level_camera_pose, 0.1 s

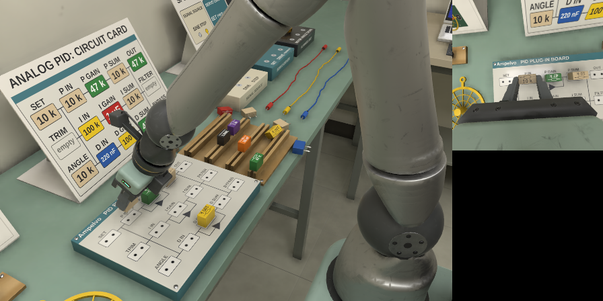R -181 529 597, -44 87 23, 48 0 88, 36. Camera 587, 0 58 82, 100 0 0
R455632399456587523548500588036

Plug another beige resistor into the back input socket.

R455634399456587523548500588000
